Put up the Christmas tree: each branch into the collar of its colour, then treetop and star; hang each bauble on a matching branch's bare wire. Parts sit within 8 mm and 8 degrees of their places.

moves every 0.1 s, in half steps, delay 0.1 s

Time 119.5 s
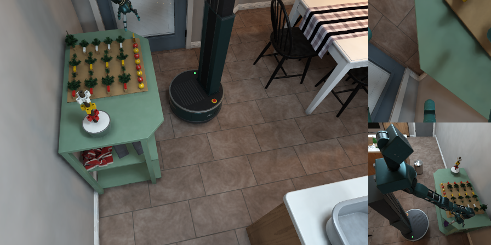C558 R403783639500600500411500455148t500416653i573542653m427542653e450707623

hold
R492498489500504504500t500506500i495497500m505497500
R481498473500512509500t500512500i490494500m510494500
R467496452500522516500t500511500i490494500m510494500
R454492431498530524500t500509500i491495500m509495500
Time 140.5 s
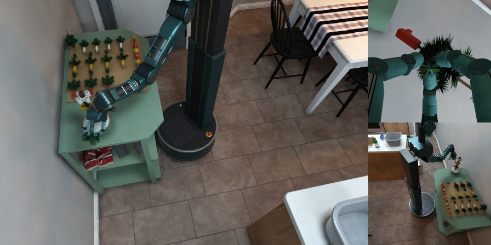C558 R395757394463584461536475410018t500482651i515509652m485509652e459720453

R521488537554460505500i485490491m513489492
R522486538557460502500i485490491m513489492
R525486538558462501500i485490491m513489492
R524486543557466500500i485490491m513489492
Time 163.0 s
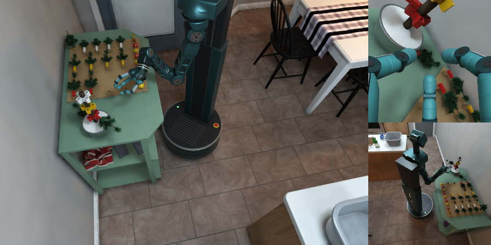C558 R417757458420532450441467573038t500472653i523513653m476514653e494785509

B540500513
B528500510
B513500506
B502500495
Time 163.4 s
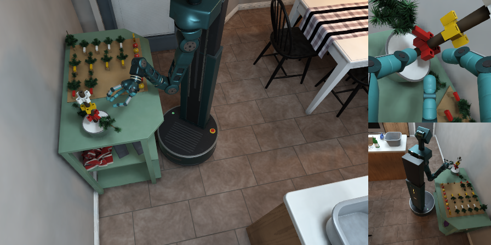C558 R411758439422533447438467571038t500472653i523513653m476514653e486785492

B499500480
R501498506 B500500463
B501500450
B502500440
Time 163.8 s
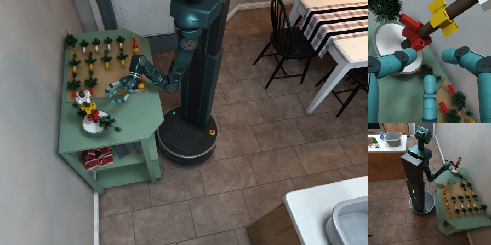C558 R407757448418532453443467575038t500472653i523513653m476514653e485785493

B502500433
R499498503 B502500429
B501500430
R501500502 B501500435
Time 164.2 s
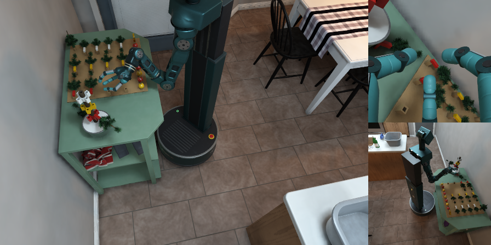C558 R395757471410532470460467585038t500472653i523513653m476514653e481784499

B501500442
B501500453
B501500467
R500500497 B501500483
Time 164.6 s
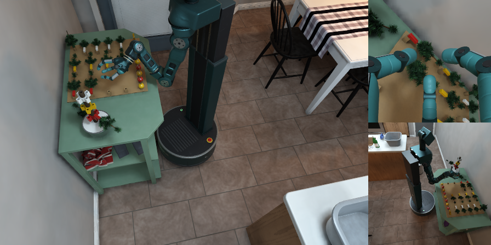C558 R390757492407533485474467591038t500472653i523513653m476514653e479785506

hold
hold
R501500498
hold
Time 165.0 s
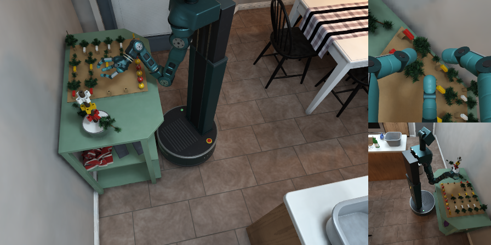C558 R389757493406533487476467591038t500472653i523513653m476514653e478785507

hold
hold
R500504500
R500518500e500518500
R500534500e500536500
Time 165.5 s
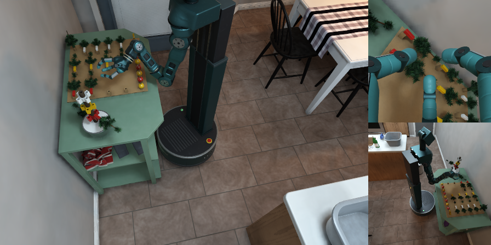C558 R389758493406532487476467591038t500472653i523513653m476514653e479785506

R500546500e503544500
R500548500e506544499
R500544500e501542498
R500530500e490538502
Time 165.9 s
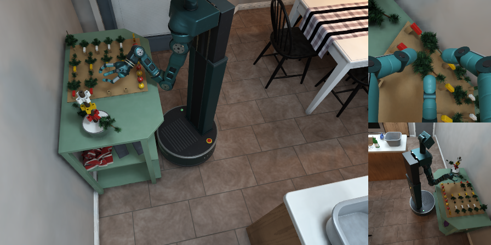C558 R389768493406533487476467591038t500472653i523513653m476514653e480793506

R500514500e490522502
hold
hold
hold
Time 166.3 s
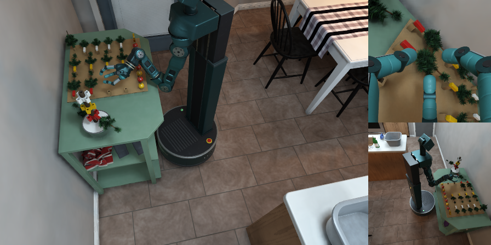C558 R389771493406532487476467591038t500472653i523513653m476514653e478798506

hold
R499496504509494508500
R498492512520486516500
R499486520530480527500
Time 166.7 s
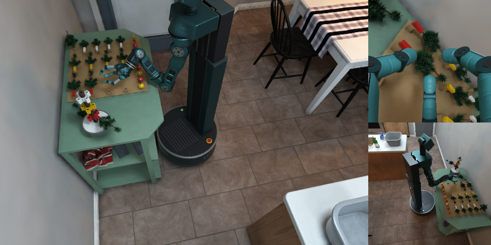C558 R389770494406529485474462589038t500472653i523513653m476514653e479798507

R501480527538476533500
R502478530542472537500
R500476531545470539500
R501476534544472541500
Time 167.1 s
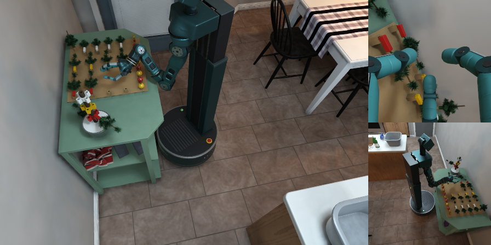C558 R389766499404511473473432568038t500472653i523513653m476514653e478798510

R501474534544472541500
R502472530545472539500
R501474527545472539500
R501474527545472539500
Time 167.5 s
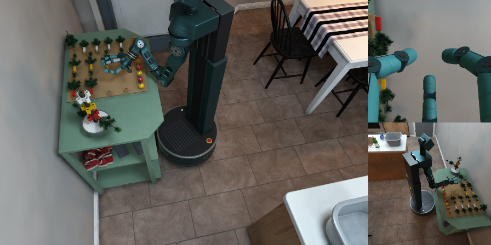C558 R390759506412495453486408536038t500472653i523513653m476514653e475796516

R500474526547470538500
R498476522547470538500
R496478520546470535500
R495478519548468534500
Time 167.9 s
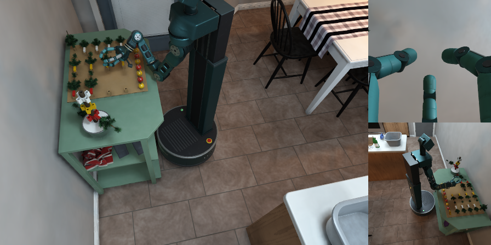C558 R390754511427492432510401501038t500472653i523513653m476514653e469792524

R493478518548468534500
R490480515548468534500
R486480514549468532500
R480480512550468530500
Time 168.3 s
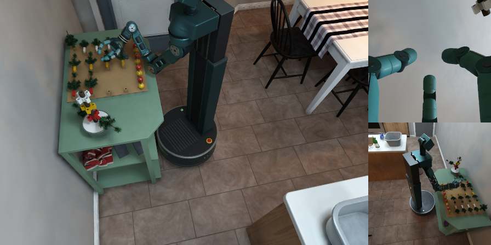C558 R389750514447504415538412473038t500472653i523513653m476514653e460784532

R475484508550468528500
R470488499551466523500
R463494488550466520500
R452508466551466513500
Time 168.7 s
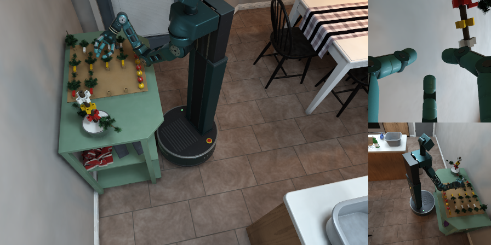C558 R383747515467529410563436456038t500472653i523513653m476514653e448773537

R445522445547468505500
R446536427538474498500
R453546418530482491500
R459548415529486487500
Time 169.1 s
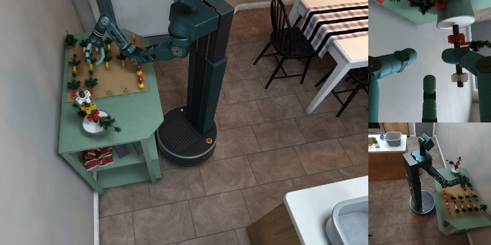C558 R372754503486556418574451454038t500472653i523513653m476514653e435763528

R461548414527486486500
R463550413529482487500
R462550410533478488500
R465550410539472490500
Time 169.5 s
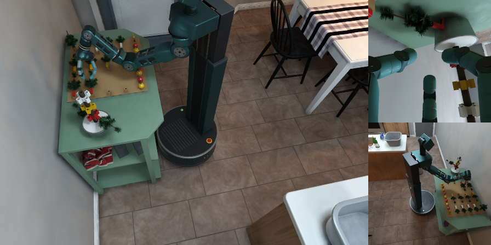C558 R364766484504573431576453454038t500472653i523513653m476514653e427758512

R468550409543468494500
R475548410548466498500
R481544412550464502500
R486540422548464508500
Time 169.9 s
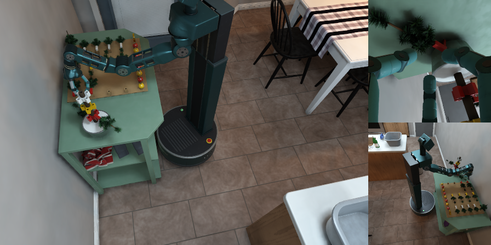C558 R358777465521590463585464461038t500472653i523513653m476514653e421746491

R490534433545466511500
R494524451534474512500
R495514468521482509500
R497508485509492505500
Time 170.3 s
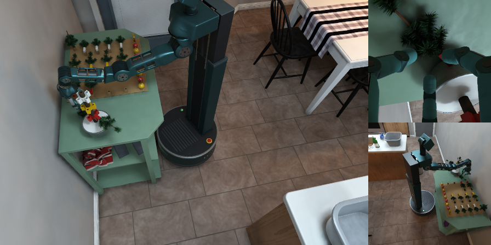C558 R357784453520598496594480473038t500472653i523513653m476514653e422738474

R498502496503498503500
hold
hold
R506518499502502501500
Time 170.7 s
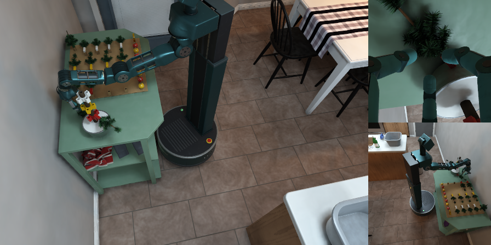C558 R356784452518598499595482475038t500472653i523513653m476514653e423737471

R513536500505502504500
R514542499
R508538499
R506530499
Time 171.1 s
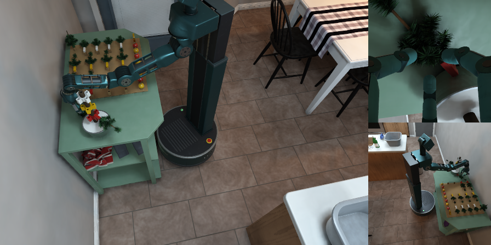C558 R358792452517599501595484473038t500472653i523513653m476514653e426744471

R504522501
hold
hold
R500500500t500504500i497498500m503498500
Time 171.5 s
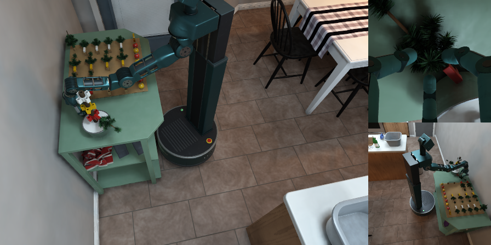C558 R359795452517599501595484473038t500472653i523513653m476514653e427747471

Rt500506500i495497500m505497500
Rt500506500m505497500
Rt500506500i495497500m505497500
Rt500506500i495497500m505497500
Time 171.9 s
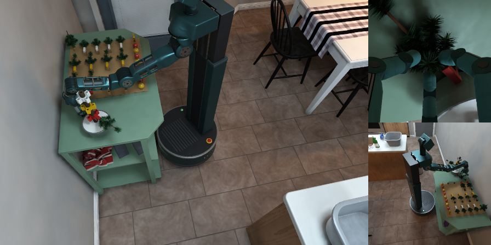C558 R359795452517599501595484473027t500479653i519511653m481511653e427747471

Rt500506500i495497500m505497500
Rt500501499i500500499m503498499
Rt500507496i493496496m507496496
Rt500512494i486492492m513493492
Rm512493493
